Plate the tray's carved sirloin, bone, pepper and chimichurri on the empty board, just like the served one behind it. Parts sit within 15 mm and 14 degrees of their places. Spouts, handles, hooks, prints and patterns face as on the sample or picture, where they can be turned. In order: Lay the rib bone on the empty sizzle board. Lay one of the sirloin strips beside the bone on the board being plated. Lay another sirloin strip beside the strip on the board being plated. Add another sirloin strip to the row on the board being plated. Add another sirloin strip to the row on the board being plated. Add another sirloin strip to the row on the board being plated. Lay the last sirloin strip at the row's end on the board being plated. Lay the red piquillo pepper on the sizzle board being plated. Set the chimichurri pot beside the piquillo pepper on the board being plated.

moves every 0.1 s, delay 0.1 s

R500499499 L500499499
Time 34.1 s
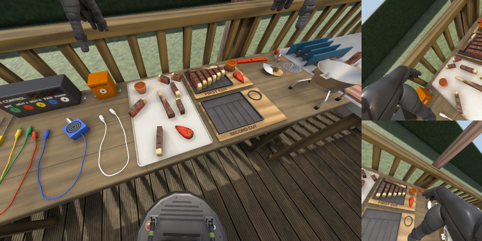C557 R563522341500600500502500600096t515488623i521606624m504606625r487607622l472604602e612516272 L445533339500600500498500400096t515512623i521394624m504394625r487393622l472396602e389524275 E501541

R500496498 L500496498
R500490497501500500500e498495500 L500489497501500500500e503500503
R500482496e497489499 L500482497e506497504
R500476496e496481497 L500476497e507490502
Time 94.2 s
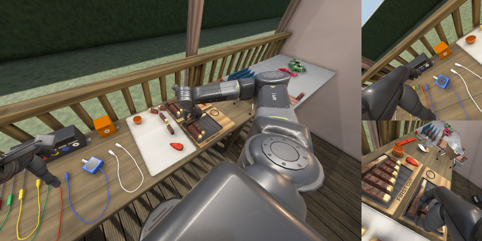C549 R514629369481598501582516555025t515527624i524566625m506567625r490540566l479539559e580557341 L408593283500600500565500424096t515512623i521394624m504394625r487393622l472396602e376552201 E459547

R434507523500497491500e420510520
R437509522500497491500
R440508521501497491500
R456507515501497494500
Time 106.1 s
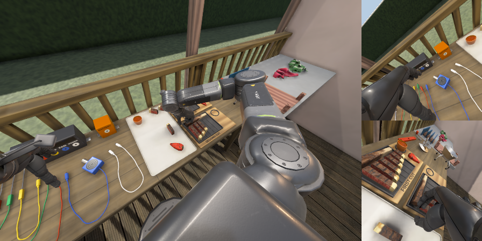C549 R506632362495600496584506554025t515527624i524567626m506567626r490540566l479539559e561560348 L408593283500600500565500424096t515512623i521394624m504394625r487393622l472396602e376552201 E459547

R466503496502501497500e454494504
R485500498501500499500
R496499499
R500499499
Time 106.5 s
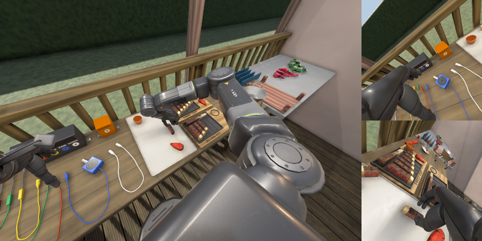C549 R490634361500600500585500552025t515527624i524567626m506567626r490540566l479539559e541560350 L408592283500600500565500424096t515512623i521394624m504394625r487393622l472396602e377551201 E459547

hold
hold
hold
hold
hold
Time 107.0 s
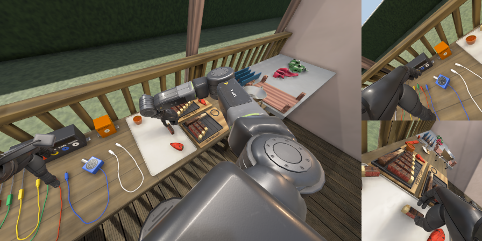C549 R490634361500600500585500552025t515527624i524567626m506567626r490540566l479539559e541560350 L408592283500600500565500424096t515512623i521394624m504394625r487393622l472396602e376551201 E459547

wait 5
R501504500t500496500i500504500m500504500
R501509500
R501514500t500497500
R501515499501500500500
R501512499
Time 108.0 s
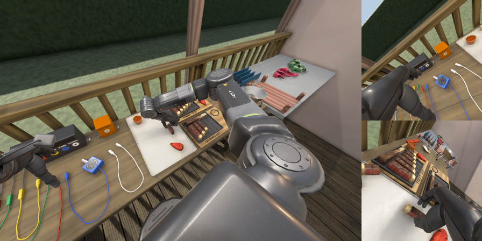C549 R490638361500600500585500552032t515523624i524570626m506570626r490540566l479539559e540561350 L408592283500600500565500424096t515512623i521394624m504394625r487393622l472396602e376551201 E459547

R500508499
hold
hold
hold
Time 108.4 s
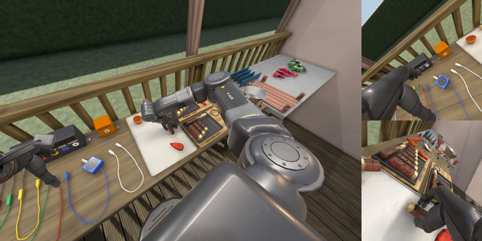C549 R490642361500600500585500552032t515523624i524571626m506571626r490540566l479539559e539564350 L408592283500600500565500424096t515512623i521394624m504394625r487393622l472396602e376551201 E459547

R501499500
hold
R502499500
hold
hold
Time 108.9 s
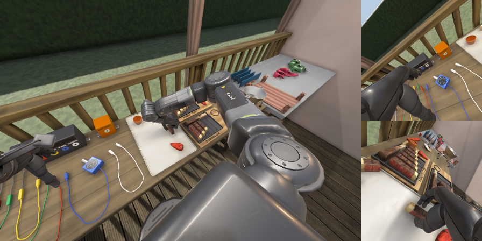C549 R490642361500600500585500552032t515523624i524571626m506571626r490540566l479539559e540564350 L408592283500600500565500424096t515512623i521394624m504394625r487393622l472396602e376551201 E459547

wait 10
Rt500505500i500495500m500496500
Rt500506500i500489500m500490500
Rt500506500i500494500m500489500
Rt500505500i500493500m500494500
Rt500504500m500497500
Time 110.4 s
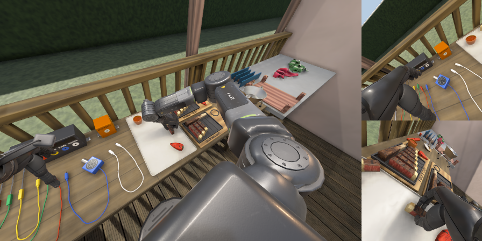C549 R490642361500600500585500552019t515529624i524563626m506563626r490540566l479539559e540563350 L408592283500600500565500424096t515512623i521394624m504394625r487393622l472396602e376551201 E459547

Rt500504500
Rt500503499i500497499m500497499
Rt501508498i499494498m500494498r500500498l500500499
R501498499t501510497i499493498m500493497r500500497l500500497
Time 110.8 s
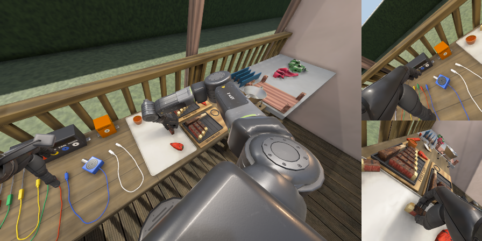C549 R490642361500600500585500552016t515530625i524561626m506561626r490540566l479539559e540563350 L408592283500600500565500424096t515512623i521394624m504394625r487393622l472396602e376551201 E459547

R501492499t501511497
R500482500r500500497
R500467500r500500497l501501498e502478502
R501460499500501500500l501501498e501465503
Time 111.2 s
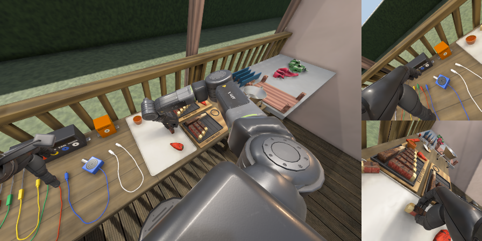C549 R491639361500600500585500552014t515531625i524559626m507559625r490540563l479539557e541562350 L408592283500600500565500424096t515512623i521394624m504394625r487393622l472396602e376551201 E459547

R503466499500504500500r500500497l501501498e499466502
R507480500500510499500l500500498e496476500
R512490502500520498500r500501497l500500498e497487500
R518497503500530498500t501509498m499495498l500500498e498492500
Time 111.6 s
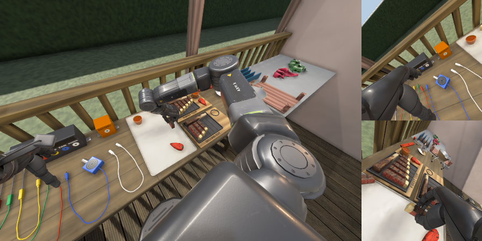C549 R492626362500600501589500546014t515531624i524559626m507559625r490540560l479540554e541550351 L408593283500600500565500424096t515512623i521394624m504394625r487393622l472396602e376552201 E459547

R525500503500540497500l500501498e502497500
R528498504500547497500r500501499e509501500 L501497499
R531500504500550496500
R531500505499550496500t501509498i499496499r499501499
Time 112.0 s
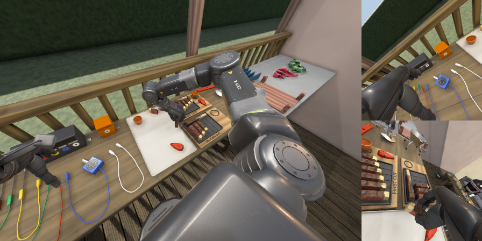C549 R501626363504600500600496493014t515530625i524559626m506559625r490541558l479541552e542548351 L408593283500600500565500424096t515512623i521394624m504394625r487393622l472396602e376552201 E459547

R531498505498550497500t501508498
R532499505498551497500r500501500l500500501
R532499505498551498500r500500501
R532499505497551499500m500496499
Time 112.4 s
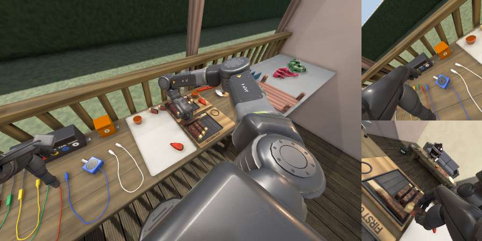C549 R514625365507600493568490427014t515530625i524559626m506559625r490542557l478541552e552552350 L408592283500600500565500424096t515512623i521394624m504394625r487393622l472396602e376551201 E459547

R532499505496551499500t500507499r500500501l501500501e539502490
R532499505496551499500r500500501
R531499504497550500500t500506499r500500502l501499501
R532499503497550501500r500499502l500499502
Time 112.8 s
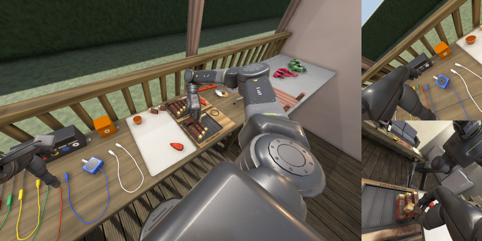C549 R527626367500599485499485401014t515530625i524559626m506559626r490542558l479541553e569554346 L408593283500600500565500424096t515512623i521394624m504394625r487393622l472396602e376552201 E459547

R531499503497548501500i500497499r500499502
R527500503498542502500t500505499m500497499r500499502l500499502
R521502501499534502500r500500502l501500502
R514503500499524501500r500500502
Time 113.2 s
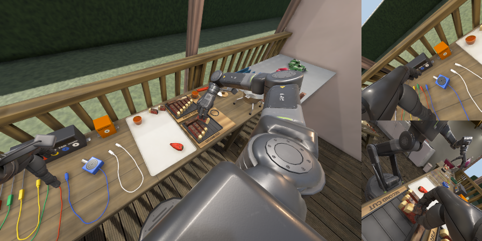C549 R539626369488598485437480425014t515529625i524559626m506559626r490541561l478540555e589554335 L408593283500600500565500424096t515512623i521394624m504394625r487393622l472396602e376552201 E459547

R508503500499514500500t500505499r500500502l500500502
R503501500500506500500
Rr500499502
Rl501500501
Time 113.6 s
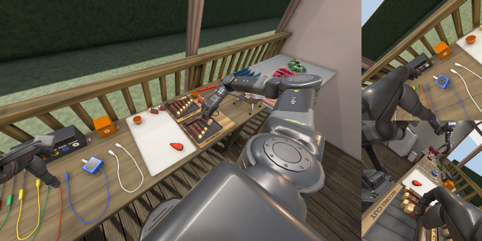C549 R544628370483598487420479443014t515529625i524558626m506559626r490541563l478540557e596554330 L408593283500600500565500424096t515512623i521394624m504394625r487393622l472396602e376552201 E459547

R500499499
Ri499498500
hold
hold
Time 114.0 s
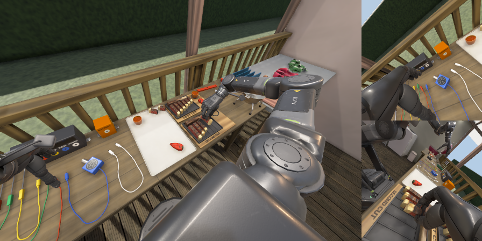C549 R544628370483598488420479443015t515529625i524559626m506559626r490540565l479540558e596554330 L408593283500600500565500424096t515512623i521394624m504394625r487393622l472396602e376552201 E459547

R498499499
Ri500497499
hold
R499498499
